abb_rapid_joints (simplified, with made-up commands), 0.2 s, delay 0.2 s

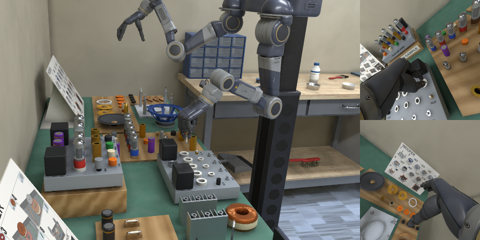R joints 11 63 24 89 -4 -115 -32, 541 -377 375, 0 0 -100, 100 0 0, 96, tips 15 -12 123, 21 106 124, 4 106 125, -13 107 122, -28 104 102. L joints 17 -2 6 114 11 -77 -16, 418 297 113, 0 0 -100, -100 -9 0, 0, tips 15 -39 125, 16 -56 125, 6 -44 65, -10 -42 57, -22 -41 52. Torso joints 695. Base. Camera 774 1481 595, -25 -91 -33, -97 25 6
T_ROB_R: MoveAbsJ [11.0,62.5,23.5,88.8,-4.4,-115.2,-31.8], v10, fine, tool0;
T_ROB_R: g_MoveTo 96.0;
T_ROB_R: Set_thumb [15.0,-12.0,123.1];
T_ROB_R: Set_index [21.1,105.6,124.2];
T_ROB_R: Set_middle [4.0,106.3,125.3];
T_ROB_R: Set_ring [-12.5,106.7,121.6];
T_ROB_R: Set_little [-28.1,104.4,102.2];
T_ROB_L: MoveAbsJ [16.6,-1.9,5.9,114.4,10.7,-76.8,-16.2], v10, fine, tool0;
T_ROB_L: g_MoveTo 0.0;
T_ROB_L: Set_thumb [14.8,-39.3,124.9];
T_ROB_L: Set_index [16.0,-55.9,125.5];
T_ROB_L: Set_middle [6.4,-44.0,64.9];
T_ROB_L: Set_ring [-10.4,-41.8,57.5];
T_ROB_L: Set_little [-21.8,-41.3,51.9];
Set_torso [694.8];
Set_base [0.0,0.0,0.0];

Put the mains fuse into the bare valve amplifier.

T_ROB_R: Set_thumb [14.9,-12.0,123.1];
T_ROB_L: MoveAbsJ [27.0,5.7,16.1,107.8,19.2,-82.6,-33.6], v300, fine, tool0;
T_ROB_L: g_MoveTo 0.6;
T_ROB_L: Set_thumb [15.3,-47.6,121.7];
T_ROB_L: Set_index [17.1,-47.2,122.6];
T_ROB_L: Set_middle [6.4,-44.0,64.6];
T_ROB_L: Set_ring [-10.6,-41.9,57.4];
T_ROB_L: Set_little [-21.2,-40.5,52.4];
Set_base [-0.1,0.1,0.0];
